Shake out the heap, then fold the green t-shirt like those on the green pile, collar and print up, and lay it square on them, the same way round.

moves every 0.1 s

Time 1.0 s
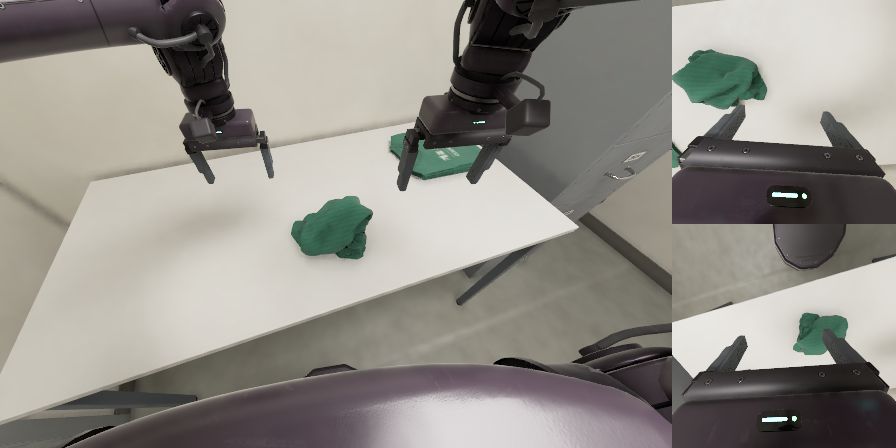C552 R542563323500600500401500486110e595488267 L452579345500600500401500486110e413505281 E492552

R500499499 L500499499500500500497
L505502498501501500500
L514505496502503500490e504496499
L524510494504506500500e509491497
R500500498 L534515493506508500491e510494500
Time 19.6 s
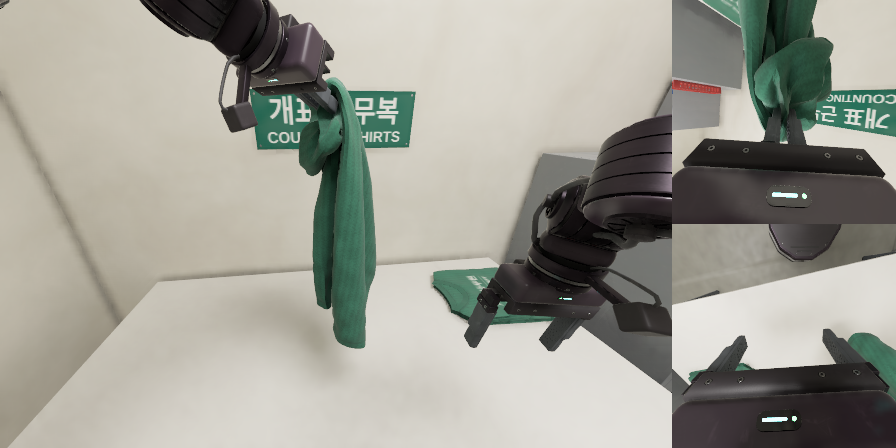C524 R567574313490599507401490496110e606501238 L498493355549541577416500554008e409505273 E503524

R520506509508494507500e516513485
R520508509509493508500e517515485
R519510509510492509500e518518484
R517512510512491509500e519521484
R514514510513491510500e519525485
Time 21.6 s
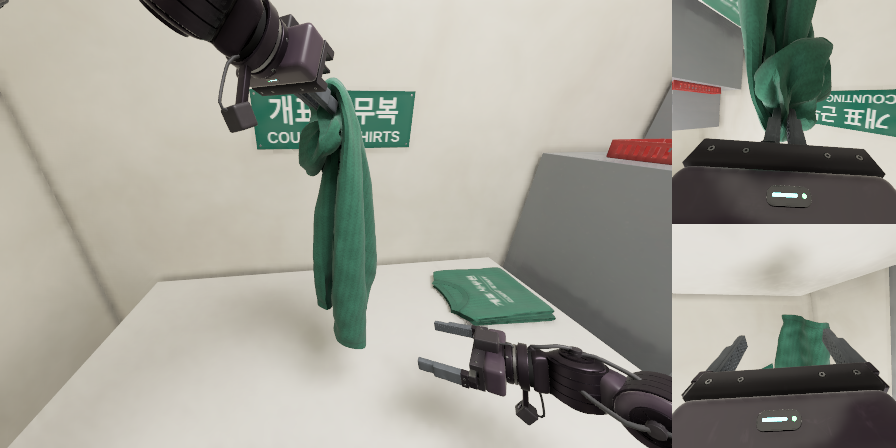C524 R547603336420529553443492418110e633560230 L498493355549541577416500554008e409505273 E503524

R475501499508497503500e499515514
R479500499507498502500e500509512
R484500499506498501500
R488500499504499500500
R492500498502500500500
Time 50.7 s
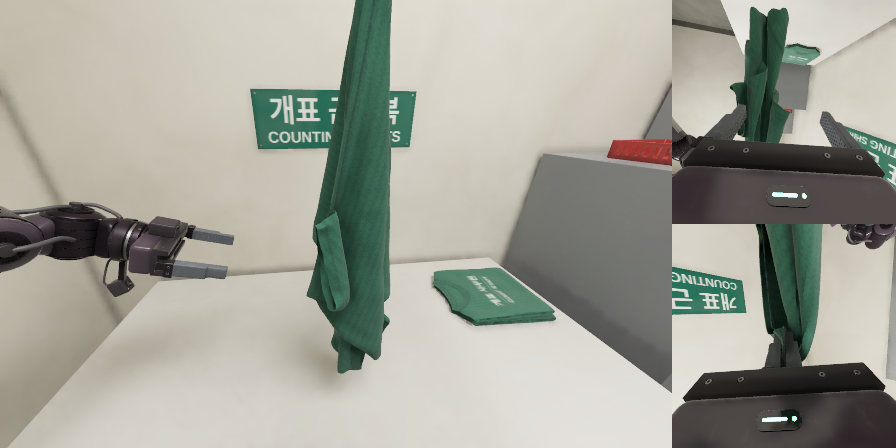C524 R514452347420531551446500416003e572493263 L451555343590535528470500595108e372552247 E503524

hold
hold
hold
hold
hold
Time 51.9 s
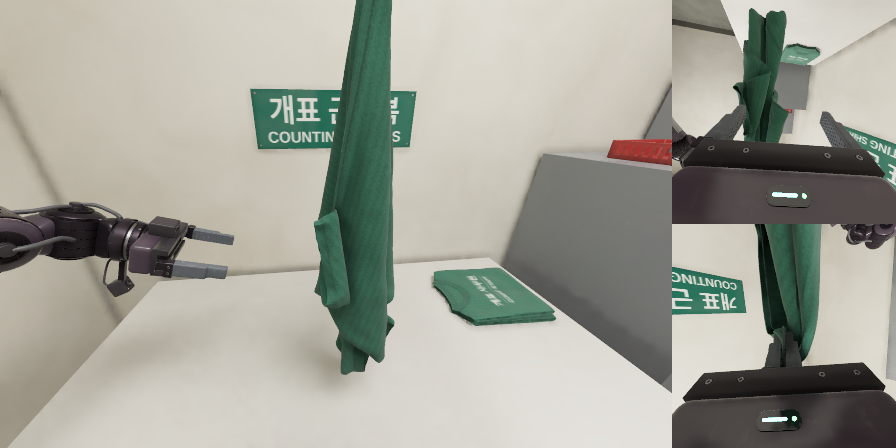C524 R514452347420531551446500416003e572493263 L451555343590535528470500595108e372552247 E503524

hold
hold
hold
hold
hold
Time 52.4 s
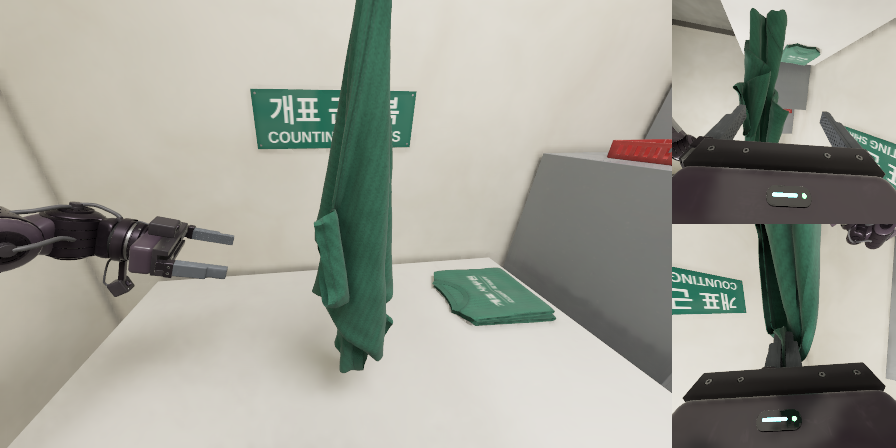C524 R514452347420531551446500416003e572493263 L451555343590535528470500595108e372552247 E503524

hold
hold
hold
hold
hold
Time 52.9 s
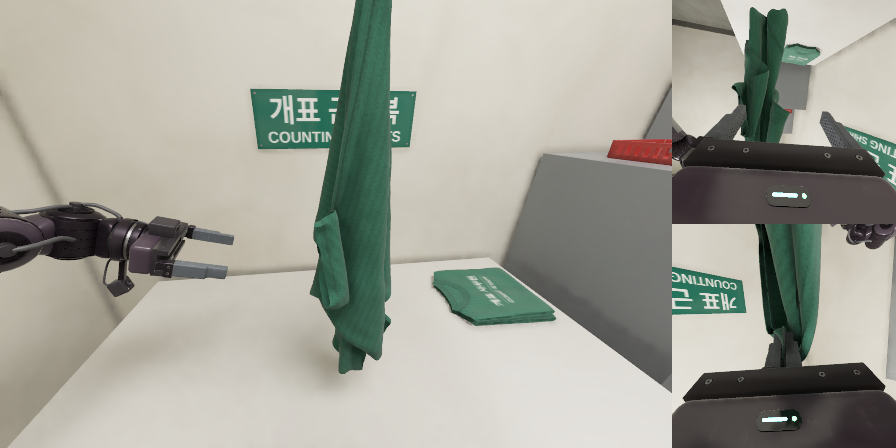C524 R514452347420531551446500416003e572493263 L451555343590535528470500595108e372552247 E503524

hold
hold
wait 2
R502501496500498500500 L502500497501501499500
R502502493500495499500 L503501496501502499500
R502504491500492499500 L504502494500504499500
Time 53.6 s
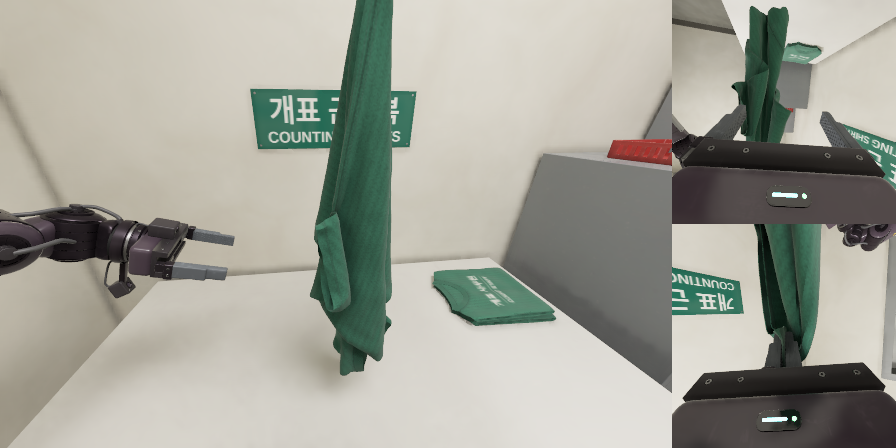C524 R514453346418531548449501414003e572493263 L452555343590533527472500596108e372552247 E503524

R502505489500490499500 L505502493500505498497
R503506488499490498500 L505502492500505498507
R503506487499490498500 L505501492500505498505
R502506487500489499500 L505501492500505497500
R502506487500489499500 L505502492501504497505
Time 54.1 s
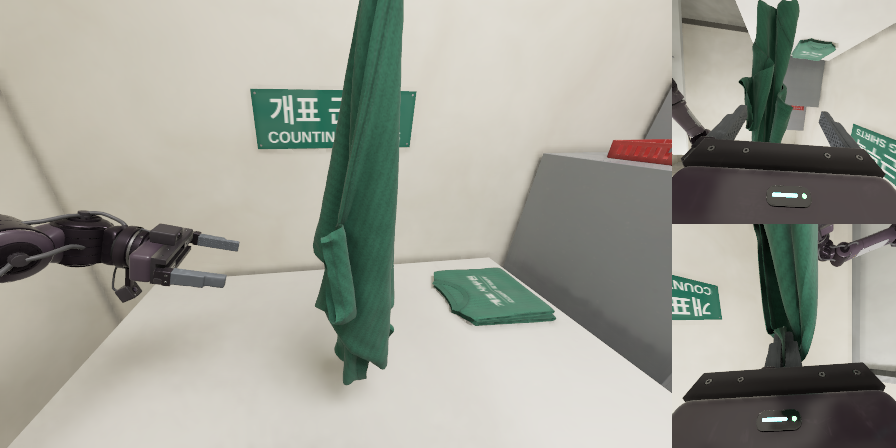C524 R514456340411534531467501405003e574494264 L454556339594529518481501598105e372553247 E503524

R503506488500489498500 L505502492501505498500
R503506488500489498500 L505502492500505498500
R502506488500489498500 L505502492500505498500
R502506487499489499500 L505502492500505498496
R503505487499489499500 L505502492500505498500
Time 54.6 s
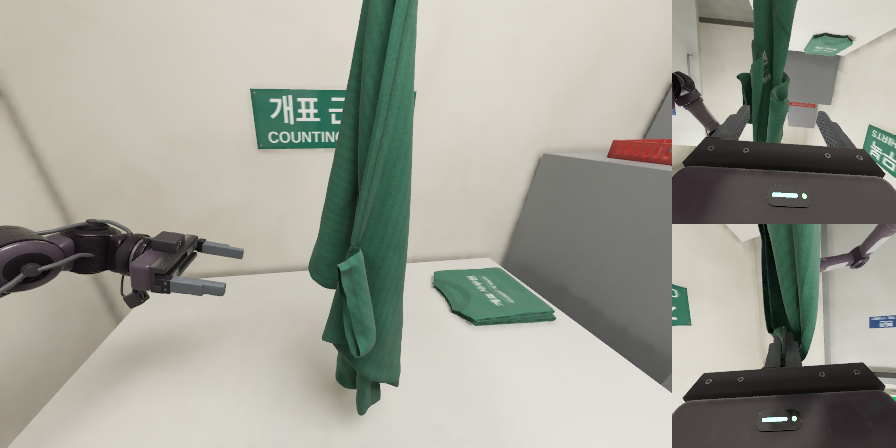C524 R515459334408538512488502401003e575495265 L456558336596525509490501600097e372553248 E503524

R504505488500489498500 L505502492501505498500
R504506488500489498500 L505502492501505498500
R503506487500490499500 L505502492500505498496
R503505487499490499500 L505502492500505498500
R504505487499489498500e502505508 L505502492500505497500
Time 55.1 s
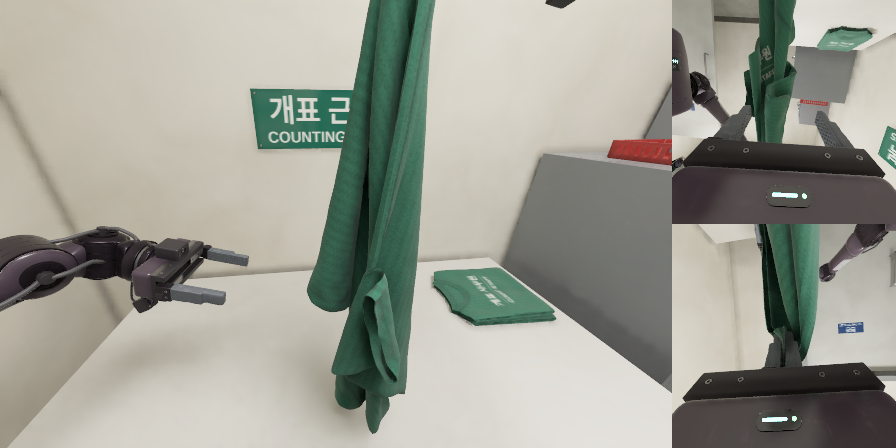C524 R516463328409541493508501400003e575496267 L458560332598521500500500600093e372553249 E503524

R504506488500489498500e505506508 L504502492500505497500
R504506488500489499500e504506508 L504502493500504498497
R503504490500491499500e501506508 L504501494501504499507
R503503492500494499500 L503500495501503499500
hold
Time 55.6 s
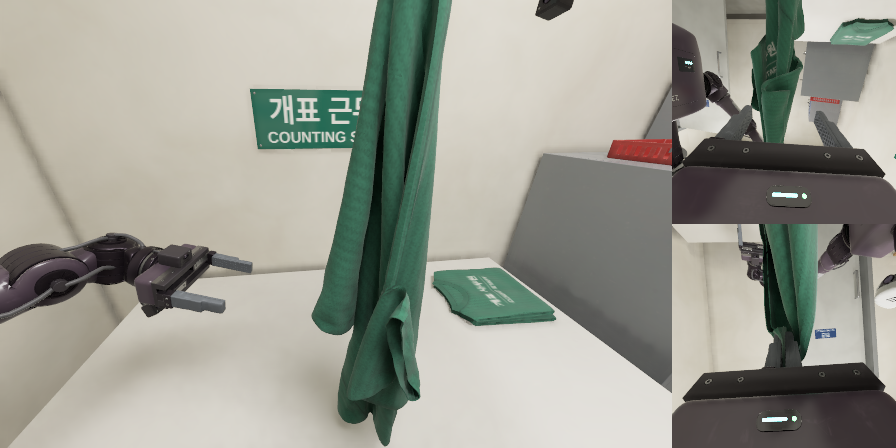C524 R517466324413544477526500403003e578499269 L460561329598518492508500600090e372553250 E503524

hold
L501499498
hold
hold
hold
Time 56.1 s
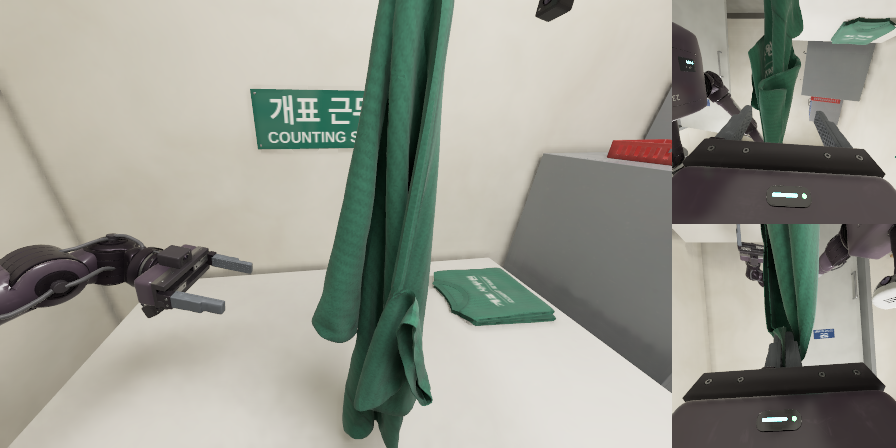C524 R517466324413544477526500403003e578499270 L460561329598517492508500600090e372553250 E503524

hold
hold
hold
hold
hold
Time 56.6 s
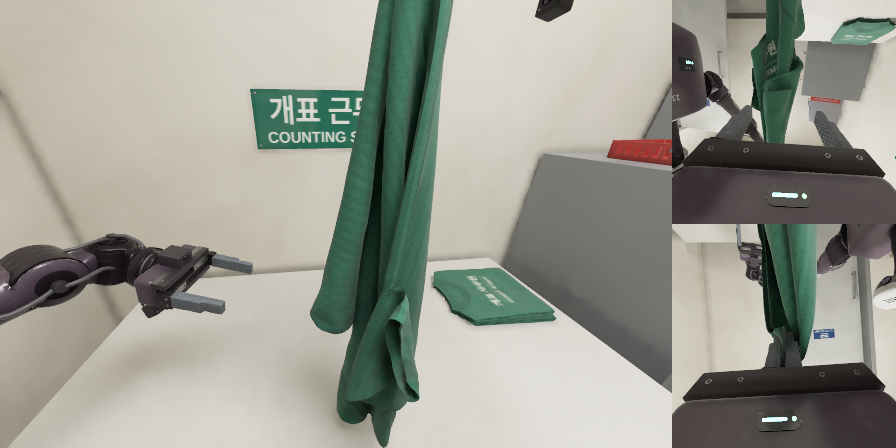C524 R517466324413544477526500403003e578499270 L460561329598517492508500600090e373553250 E503524

hold
hold
hold
hold
hold
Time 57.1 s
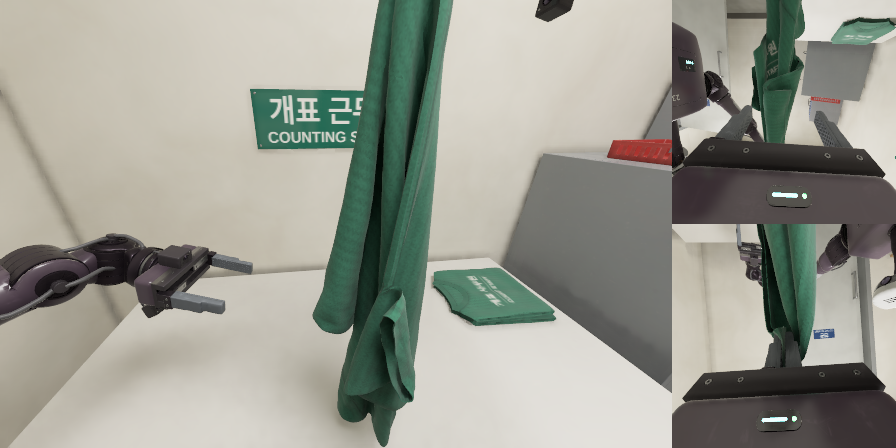C524 R517466324413544477526500403003e578499270 L460561329598517492508500600090e373553250 E503524

hold
hold
hold
hold
hold
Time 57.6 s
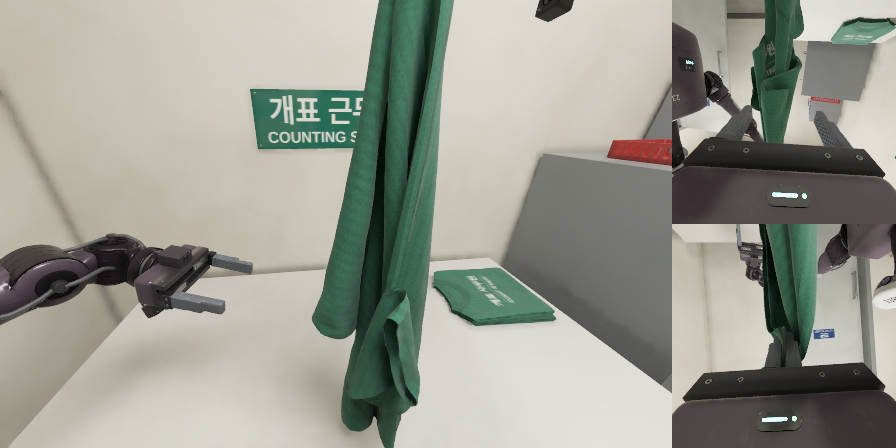C524 R517466324413544477526500403003e578499270 L460561329598517492508500600090e373553250 E503524

hold
hold
hold
hold
hold
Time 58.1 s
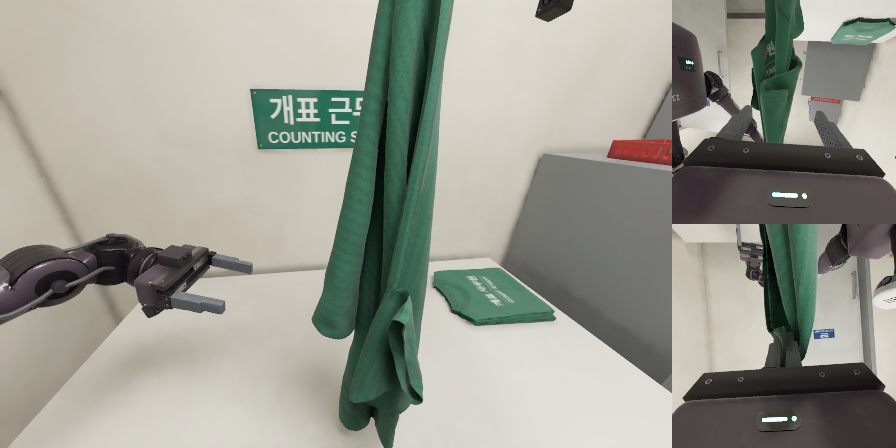C524 R517466324413544477526500403003e578499270 L460561329598517492508500600090e373553250 E503524

hold
hold
hold
hold
hold
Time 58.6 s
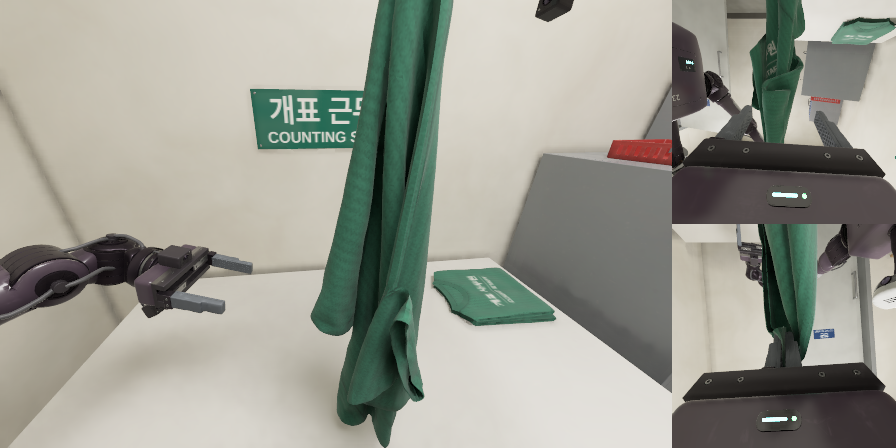C524 R517466324413544477526500403003e578499270 L460561329598517492508500600090e373553250 E503524

hold
L505504497501499497500
L508508495503498493500
L511512493505496490500
L514514491506495487500
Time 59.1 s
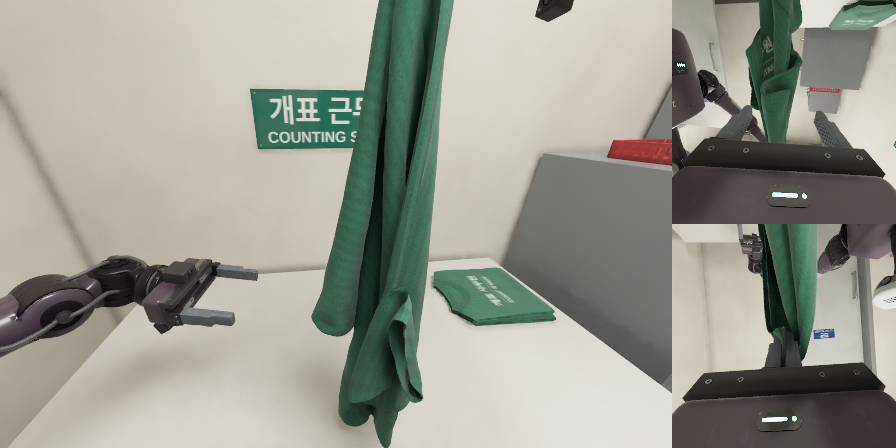C524 R517466324413544477526500403003e578499269 L464566327600506497503493600090e372556247 E503524

L514515490506494485500
L514515491506494485500
L513513492507495486500
L513512493507495486500
L512510494506494485500
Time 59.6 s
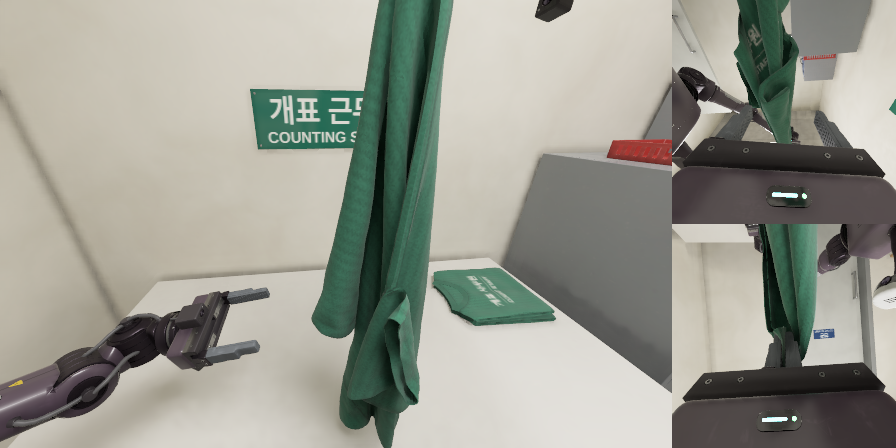C524 R517466324413544477526500403003e578499270 L471574324597478507489482598090e372560247 E503524

L511507494506494485503
L510505495507494487500
L510503496507493488496
L509501498508490489500
L509501499508488491489e506515514
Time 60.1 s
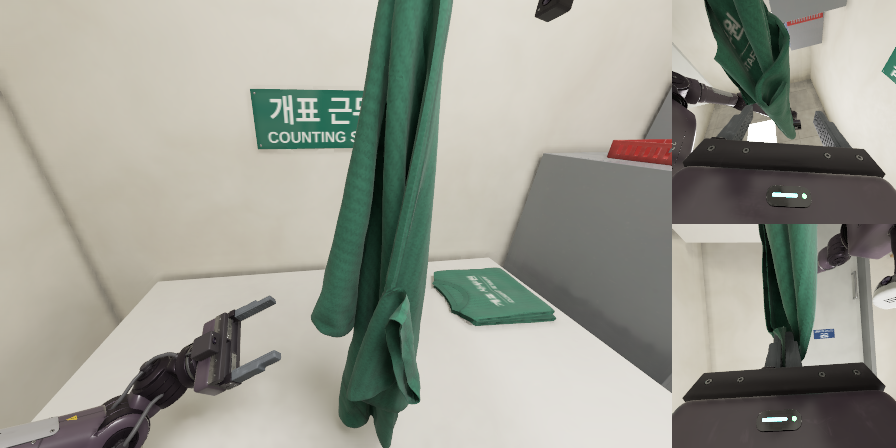C524 R517466324413544477526500403003e578499269 L476576322588455516469473591082e375563258 E503524

L509501499508487492500e505515513
L508502499508487493497
L508501499508488493500
L508501499507488493497
L507500499508487492500e511522514
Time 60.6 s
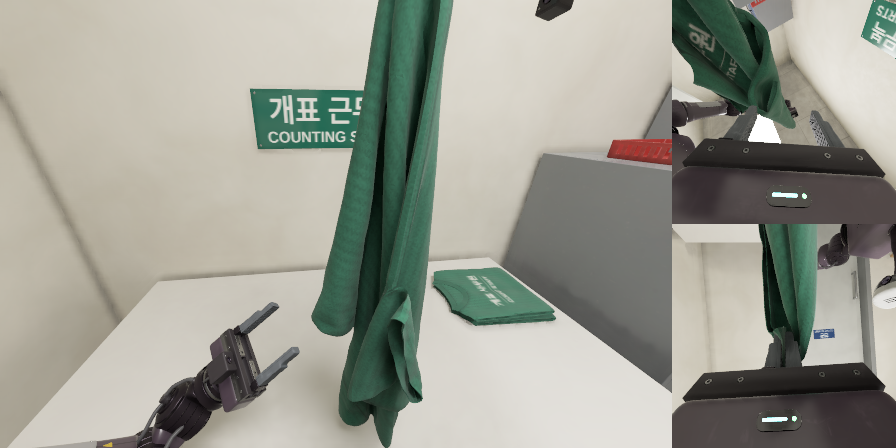C524 R517466324413544477526500403003e577499270 L480577323575440528444467576076e379571266 E503524

L507500498508487492496e512526511
L506500498508487493500e514527510
R501499497 L506499498508488493497e515527509
L505500499508488492500e517529508
L505500499508487492497e518530506
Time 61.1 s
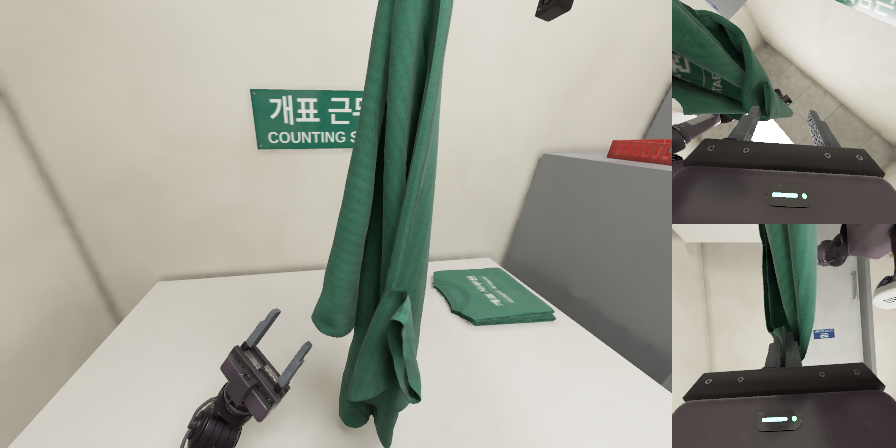C524 R517466323413544477526500403003e577499270 L482577323557425534423466554066e387586271 E503524

L505499498507487493500e519529504
L504498498507488493500e519528501
L502498498506490494500e516524499
L501499498505493496500
L501499499503497498500e507510499
